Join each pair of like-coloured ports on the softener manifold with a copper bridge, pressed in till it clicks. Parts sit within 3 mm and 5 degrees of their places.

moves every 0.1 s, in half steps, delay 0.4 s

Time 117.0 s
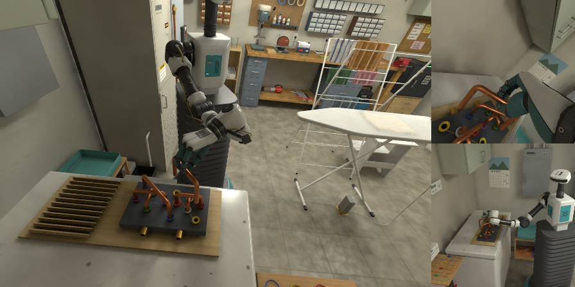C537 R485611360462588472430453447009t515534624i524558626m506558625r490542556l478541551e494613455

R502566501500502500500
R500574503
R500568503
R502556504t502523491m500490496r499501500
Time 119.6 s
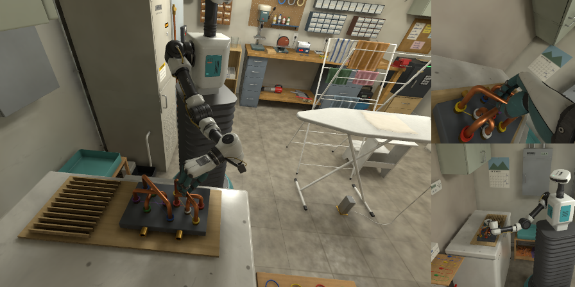C537 R485638360460588474428452450009t514534624i524558626m507559626r489543556l478541551e491618458

Rt501506498i500497499m500497499
Rt500499500i500501500m500501500
Rt500497500i499503500m500503500
Rt500496500i499505500m500505500
hold
Rt500499500i500504500r500499502l500500501
Ri500502500r500498503
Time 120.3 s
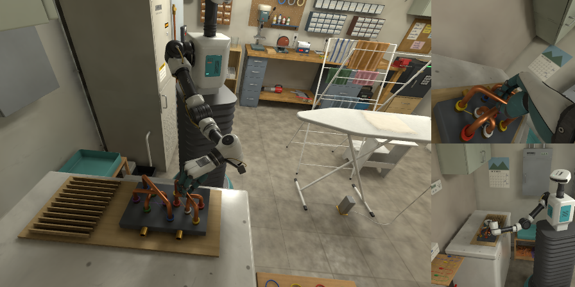C537 R485639360460588474428452450012t515533624i524559626m507559626r489543556l478541551e491618458

R500494503i500500499r501497505l501498505
R505484506501500498500m499500499r500499506l501499503
R507474510502500494500l501498505
R507470510506496487500r500500504l500499504
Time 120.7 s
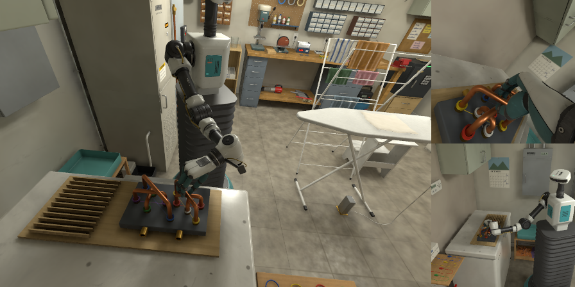C537 R485639360460588474428452450020t514529624i524564626m507564626r490542557l478541552e491618458

R501476508509492484500
R501484506506494487500t501500500r500500502
Rr500500501l501500501
R502496501501500498500
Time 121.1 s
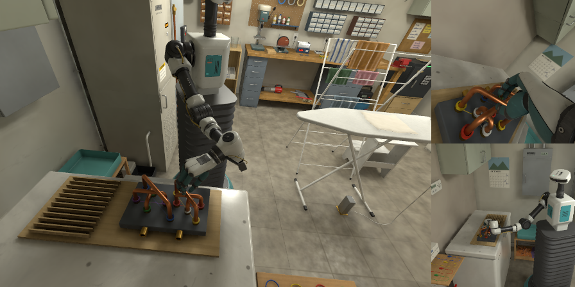C537 R486636361464590475426456448019t514530624i523564625m506564625r490541564l478539557e492618459

hold
R500496503
R499498504t500505500i500496500m500496500
R498502503
